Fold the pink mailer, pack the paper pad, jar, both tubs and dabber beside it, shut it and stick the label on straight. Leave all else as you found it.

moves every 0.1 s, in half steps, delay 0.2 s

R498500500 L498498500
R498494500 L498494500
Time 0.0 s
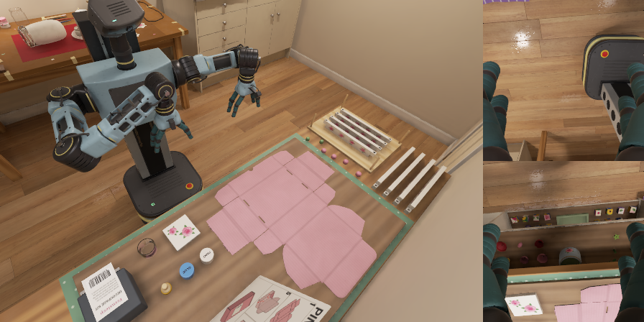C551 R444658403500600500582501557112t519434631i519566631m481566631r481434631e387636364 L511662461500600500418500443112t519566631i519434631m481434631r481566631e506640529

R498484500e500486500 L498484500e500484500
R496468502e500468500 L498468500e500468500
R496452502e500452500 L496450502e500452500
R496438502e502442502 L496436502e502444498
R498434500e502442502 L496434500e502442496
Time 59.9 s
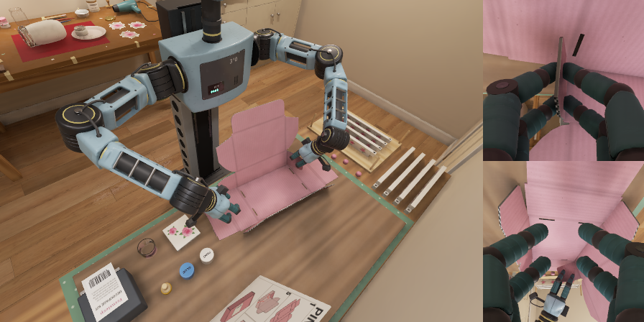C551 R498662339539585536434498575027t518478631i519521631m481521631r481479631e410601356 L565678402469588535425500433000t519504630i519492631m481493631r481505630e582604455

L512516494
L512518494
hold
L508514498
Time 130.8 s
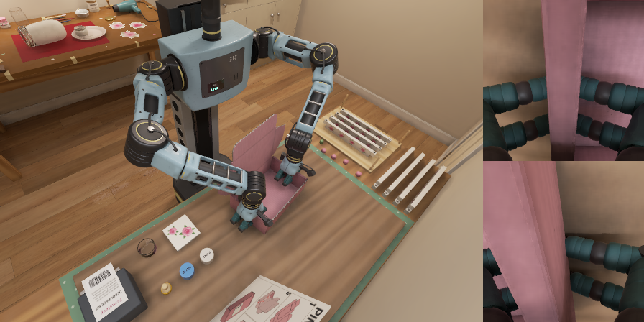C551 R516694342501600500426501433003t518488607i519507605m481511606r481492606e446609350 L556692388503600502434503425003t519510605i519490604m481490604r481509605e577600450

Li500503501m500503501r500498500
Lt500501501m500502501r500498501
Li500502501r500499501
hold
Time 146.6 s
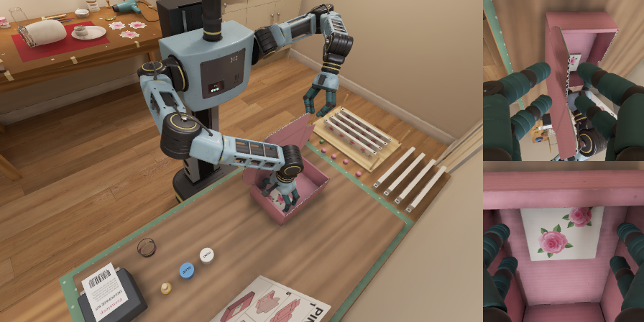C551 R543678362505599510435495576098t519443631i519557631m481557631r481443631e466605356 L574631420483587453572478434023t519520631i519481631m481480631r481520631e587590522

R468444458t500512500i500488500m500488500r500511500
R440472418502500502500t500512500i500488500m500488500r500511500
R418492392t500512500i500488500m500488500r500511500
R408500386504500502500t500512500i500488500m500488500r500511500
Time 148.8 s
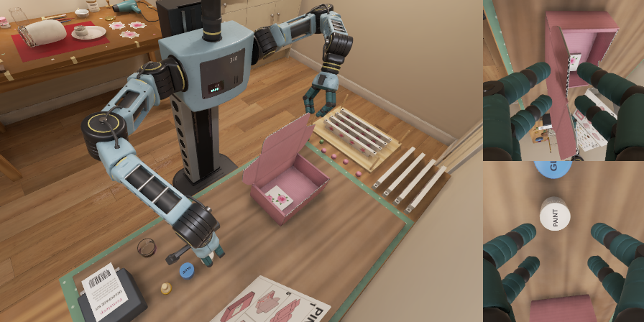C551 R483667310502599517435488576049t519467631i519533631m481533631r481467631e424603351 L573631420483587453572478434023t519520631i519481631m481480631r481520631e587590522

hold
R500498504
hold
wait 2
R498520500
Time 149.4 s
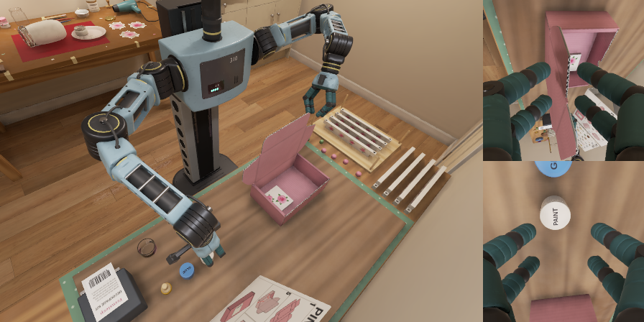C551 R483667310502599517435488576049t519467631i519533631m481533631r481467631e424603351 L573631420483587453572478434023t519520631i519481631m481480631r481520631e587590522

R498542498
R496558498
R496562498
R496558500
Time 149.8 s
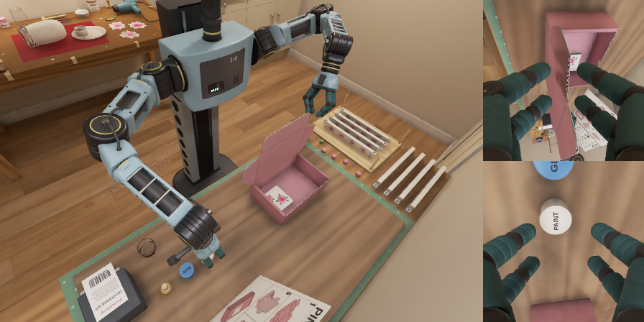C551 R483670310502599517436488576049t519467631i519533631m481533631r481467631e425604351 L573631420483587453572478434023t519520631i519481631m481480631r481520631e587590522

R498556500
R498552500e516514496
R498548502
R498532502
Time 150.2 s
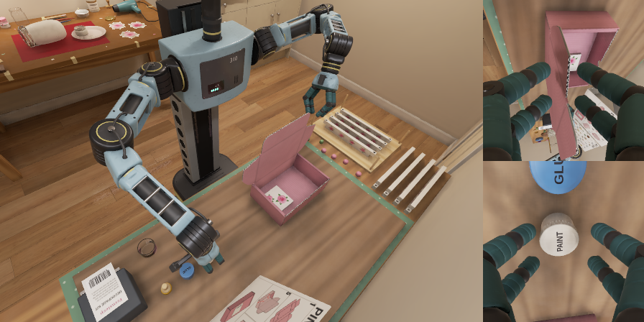C551 R483682310502599517435488575049t519467631i519533631m481533631r481467631e426608350 L573631420483587453572478434023t519520631i519481631m481480631r481520631e587590522

R498516502
hold
Rt500505500i500495500m500495500r500505500
hold
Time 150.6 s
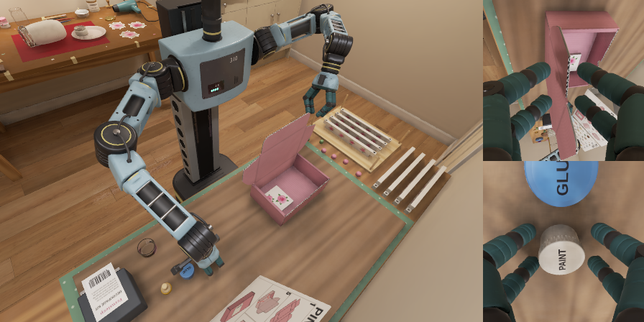C551 R483687310502599517435488575049t519467631i519533631m481533631r481467631e428609350 L573631420483587453572478434023t519520631i519481631m481480631r481520631e587590522

Rt500505500i500495500m500495500r500505500
Rt500505500i500495500m500495500r500506500
Rt500505500i500495500m500495500r500506500
Rt500505500i500495500m500494500r500506500
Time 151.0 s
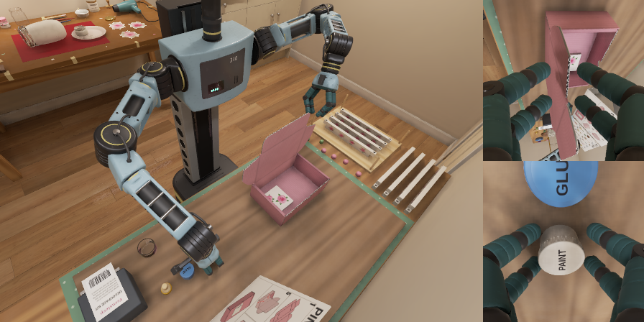C551 R483687310502599517435488575040t519472631i519528631m481529631r481471631e428609350 L573631420483587453572478434023t519520631i519481631m481480631r481520631e587590522

Rt500505500i500495500m500494500r500506500
Rt500505500i500495500m500494500r500506500
Rt500505500i500495500m500494500r500506500
Rt500505500i500495500m500499500r500506500
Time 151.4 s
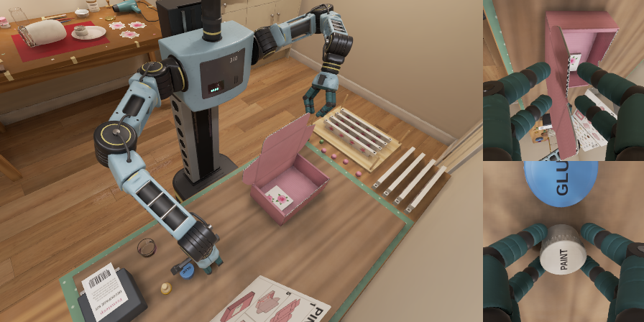C551 R483687310502599517435488576028t519479631i519523631m481522631r481478631e428609350 L573631420483587453572478434023t519520631i519481631m481480631r481520631e587590522

Rt500500499i500495500r500501500
Rt500502500i500498500m500496499r500503499
R500500502t500507498i500490497m500487496r500511496
Rt500513495i500484493m500480492r500519492
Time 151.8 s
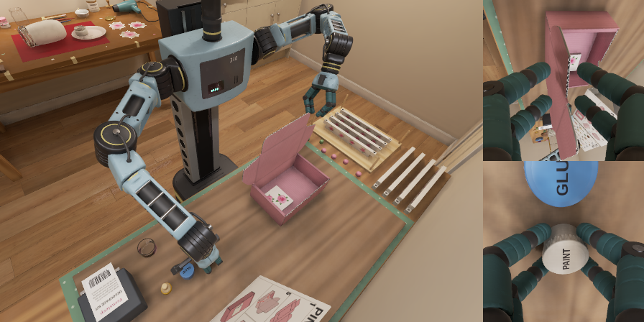C551 R483687310502599517435488576022t519481631i519519632m481522632r481481632e428609350 L573631420483587453572478434023t519520631i519481631m481480631r481520631e587590522

Rt500515494i500479490m500476490r500523490
Rm500478491
Rm500479492
Ri500481492m500480492
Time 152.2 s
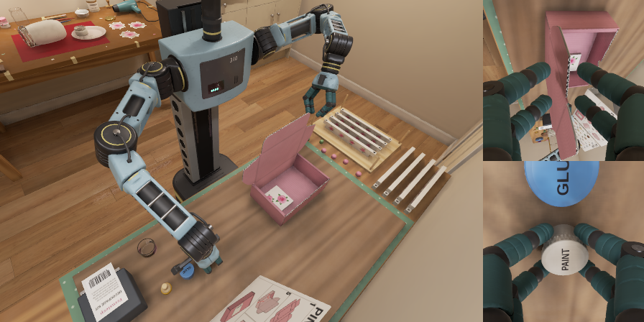C551 R483687310502599517435488576017t519484630i519517630m481518631r481483631e428609350 L573631420483587453572478434023t519520631i519481631m481480631r481520631e587590522

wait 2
R498484502
R498468502
R498440502
R504416504
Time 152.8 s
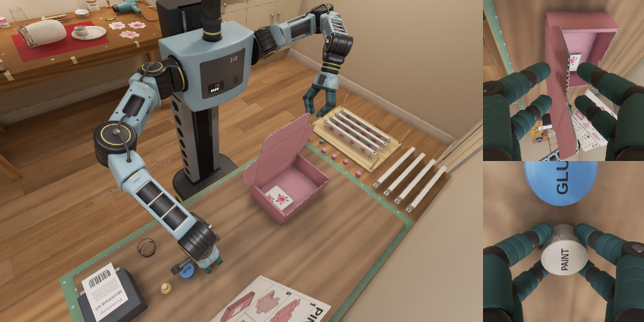C551 R483687310502599517435488576017t519484630i519517630m481517631r481483631e428609350 L573631420483587453572478434023t519520631i519481631m481480631r481520631e587590522

R524394514
R550386528
R580392548
R600406564
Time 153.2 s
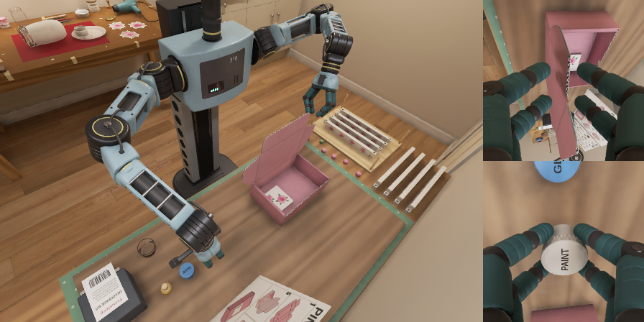C551 R485672311502599516436489576017t519484630i519517630m481517631r481483631e426605351 L573631420483587453572478434023t519520631i519481631m481480631r481520631e587590522

R612438576e566470498
R616468584e574476500
R618488594
R618496602
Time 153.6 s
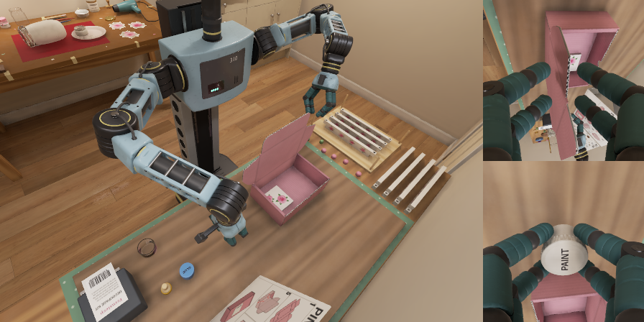C551 R502658321502599516435489576017t519484630i519517630m481517631r481483631e432599350 L573631420483587453572478434023t519520631i519481631m481480631r481520631e587590522

R612498610
R604500612
R596502614
R588506618
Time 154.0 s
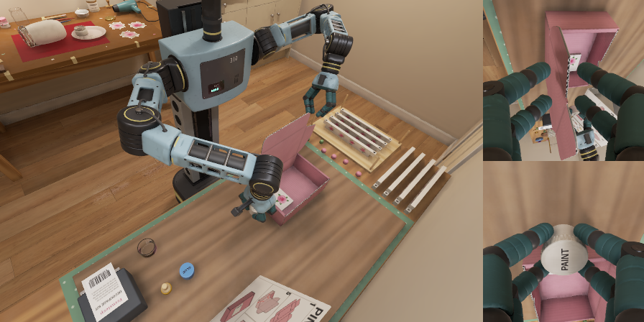C551 R521657338501599516436488576017t519484630i519517630m481517631r481483631e446597351 L574631420483587453572478434023t519520631i519481631m481480631r481520631e587590522

R582516620
R572528614
R554530590
R534524560
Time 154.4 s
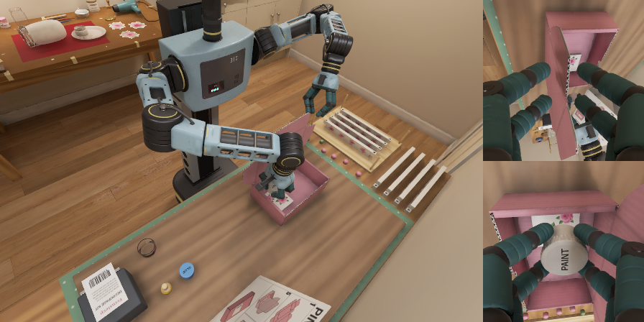C551 R536659358501599516436488576017t519484630i519517630m481517631r481483631e458596354 L574631420483587453572478434023t519520631i519481631m481480631r481520631e587590522

R514514530
hold
R498500504
hold
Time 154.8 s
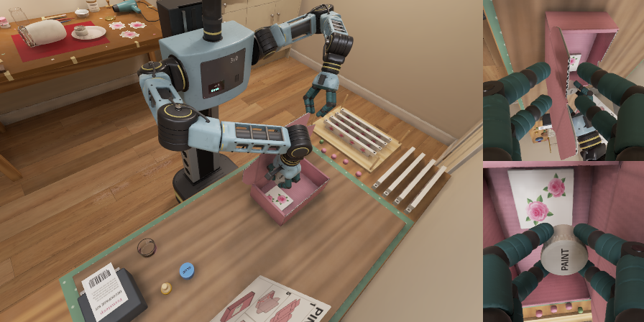C551 R543663368501599517436488576017t519484630i519517630m481517631r481483631e465598357 L574631420483587453572478434023t519520631i519481631m481480631r481520631e587590522

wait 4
R496500498
hold
R496500498
Rt499513495i501481492m501481493r501521491
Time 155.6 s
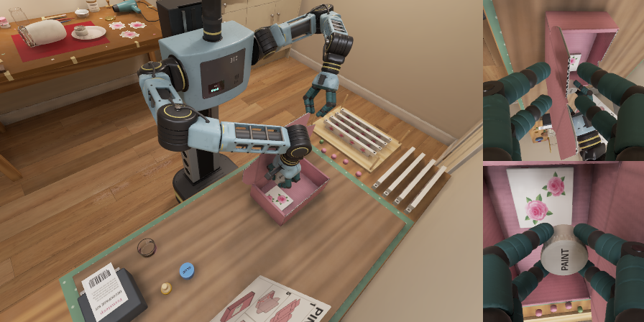C551 R542663368502599517435488576017t519484630i519517630m481517631r481483631e465598357 L574631420483587453572478434023t519520631i519481631m481480631r481520631e587591522

hold
hold
R498532500
R498566500e512524502
R496592500
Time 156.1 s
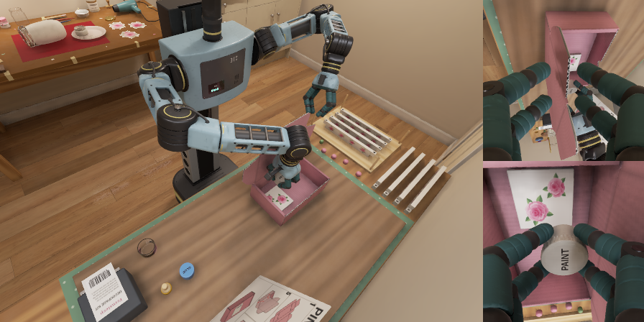C551 R542663368502599517435488576017t519484630i519517630m481518631r481483631e465598357 L574631420483587453572478434023t519520631i519481631m481480631r481520631e587591522

R496596500500500500500
R496580500
R496560500t499510496i501485494m501485494r501516493
R498534502t500503499i500495498m500495498r500506498
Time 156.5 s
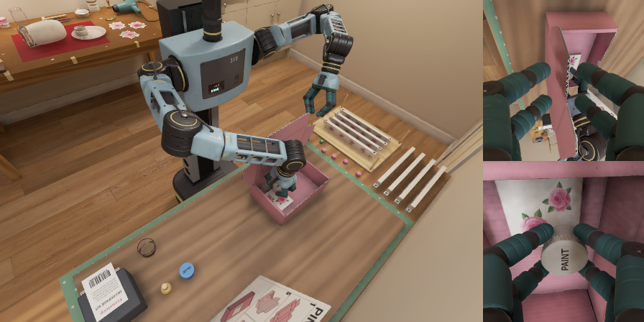C551 R542678367501599517436488575017t519484630i519517630m481518631r481483631e467603357 L574631420483587453572478434023t519520631i519481631m481480631r481520631e587591522

Rt500499500i500501500m500501500r500499500
Rt500497500i500503500m500503500r500497500
Rt500495500i500504500m500504500r500495500
Rt500490500i500509500m500508500r500490500
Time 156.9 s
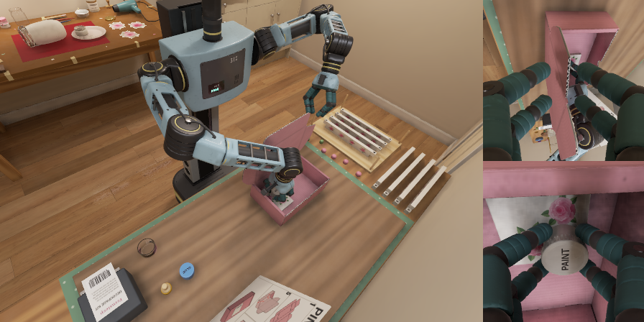C551 R542684368501599517435488575020t519482631i519519631m481520631r481482631e468607357 L574631420483587453572478434023t519520631i519481631m481480631r481520631e587591522

Ri500510500m500509500r500490500
Rt500495500i500505500m500505500r500495500
Rm500501500
hold
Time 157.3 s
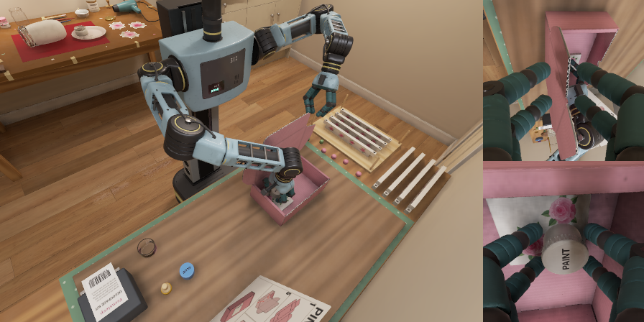C551 R542684368502599517436488576038t519473631i519527631m481527631r481473631e468607357 L574631420483587453572478434023t519520631i519481631m481480631r481520631e587591522

hold
R498472500
R498442500
R498406500
R492390496t500494500i500506500m500506500r500494500
R468414464500494500500t500490500i500510500m500511500r500490500
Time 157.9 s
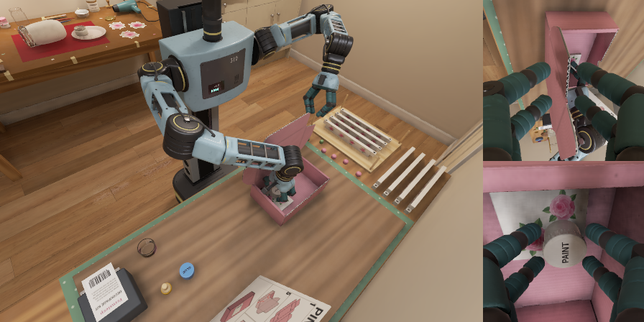C551 R542680367502599517436488576039t519472631i519528631m481527631r481472631e467605357 L574631420483587453572478434023t519520631i519481631m481480631r481520631e587591522

R440452428500488496500m500510500
R414484398498478494500
R398496384496470490500r500497500
R392498388496464490500
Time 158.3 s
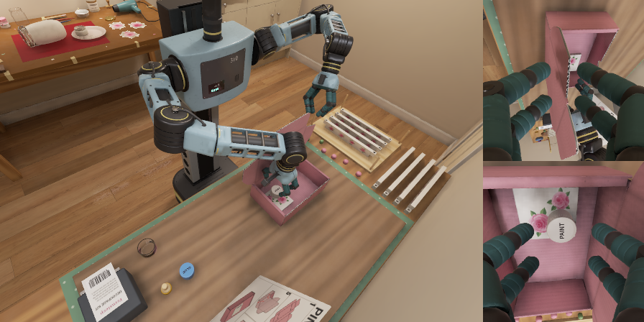C551 R539666363502599516433489574055t519464631i519535631m481535631r481465631e461599355 L574631420483586453572478434023t519520631i519481631m481480631r481520631e587591522

R390500398494464488500e404504484
R390500408494464490500 Le504506496
R386500412494466490500
R376500416494464490500
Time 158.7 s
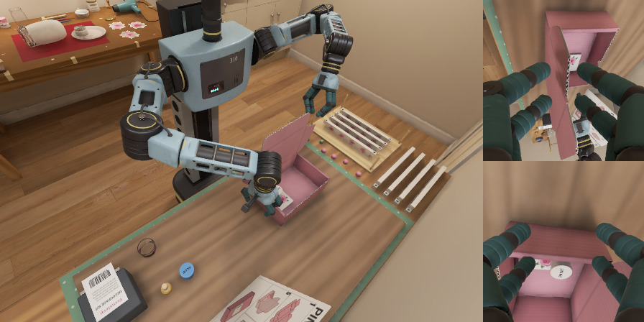C551 R522665343506599515420495560058t519463631i519537631m481538631r481462631e444600350 L573631420483587453572478434023t519520631i519481631m481480631r481520631e587591522

R366498419496462488500
R362498429496462488500
R364500439494464488500
R364500451494466490500
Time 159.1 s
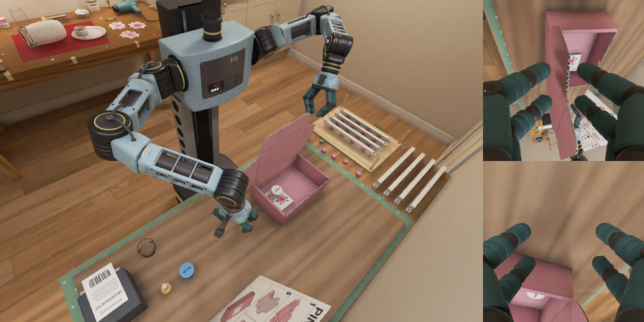C551 R502665328510599514409503542059t519463631i519537631m481538631r481462631e426602351 L574631420483587453572478434023t519520631i519481631m481480631r481520631e588592522

R362500459494466490500
R354500467496464490500
R348500473496462488500
R346500483496462490500
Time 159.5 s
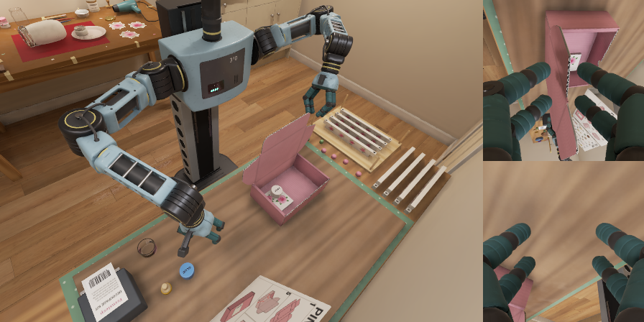C551 R482665320514598513404510525059t519463631i519537631m481538631r481462631e409605356 L573631420483587453572478434023t519520631i519481631m481480631r481520631e588592522

R354500491494464490500
R372498498496468492500
R392498502496474492500
R424498504498482496500
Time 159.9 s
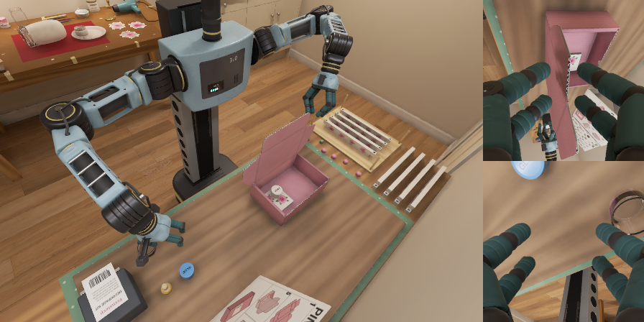C551 R453666315518597514402518500059t519463631i519537631m481538631r481462631e393607365 L573631420483587453572478434023t519520631i519481631m481480631r481520631e588592522

R452500504498488498500
R476500502
hold
R498498502
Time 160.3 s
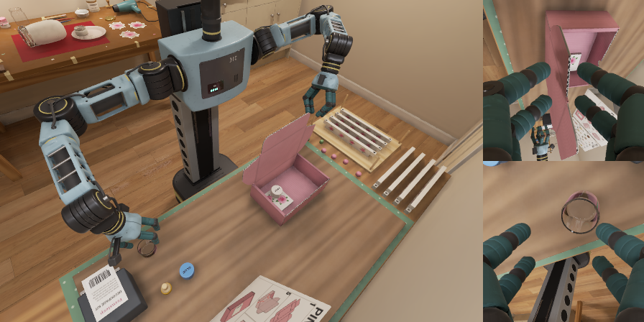C551 R438665315520597515403522488059t519463631i519537631m481538631r481462631e386609372 L573631420483587453572478434023t519520631i519481631m481480631r481520631e588592522

hold
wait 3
R502498504
hold
R502498504
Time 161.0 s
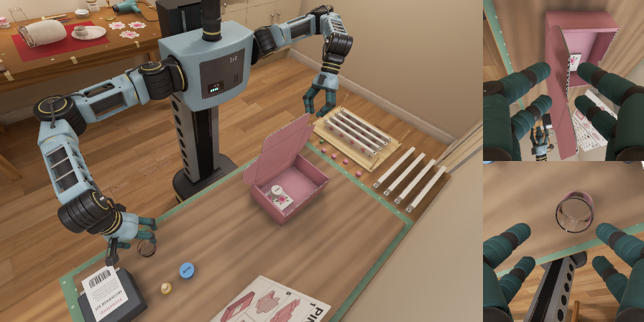C551 R437666315520597515403522487059t519463631i519537631m481538631r481462631e386609372 L573631420483587453572478434023t519520631i519481631m481480631r481520631e588592522

hold
hold
hold
R500486502
R502454498500498500500
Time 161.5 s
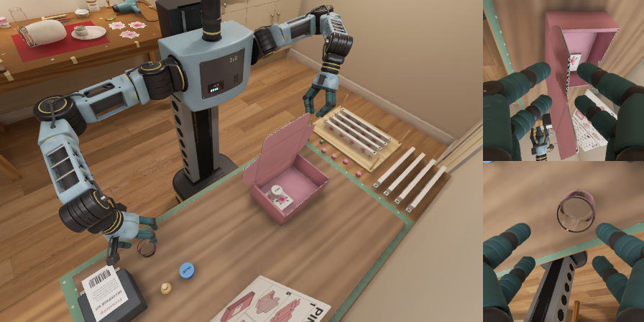C551 R438665315520597515403522487059t519463631i519537631m481538631r481462631e386609372 L573631420483587453572478434023t519520631i519481631m481480631r481520631e588592522

R504422496
R504418498
R502444502502498500500
hold
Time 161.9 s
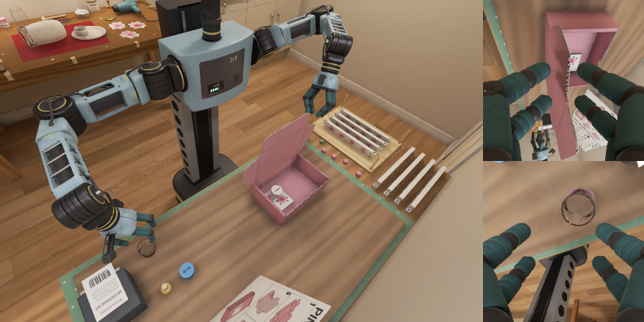C551 R438657314520597515403522486059t519463631i519537631m481538631r481462631e386608372 L573631420483587453572478434023t519520631i519481631m481480631r481520631e588592522

R500492502
hold
hold
R498528502
